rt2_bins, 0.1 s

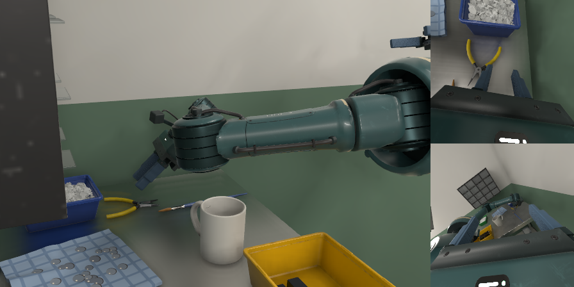R 326 -68 1265, 18 98 -7, 93 -20 -31, 110. L 482 530 941, 10 70 -70, 99 -14 1, 42. Camera -417 754 1334, 86 -39 -31, -41 -91 3

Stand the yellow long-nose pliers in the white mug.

0 128 128 128 128 128 128 0 115 129 127 128 128 128 158
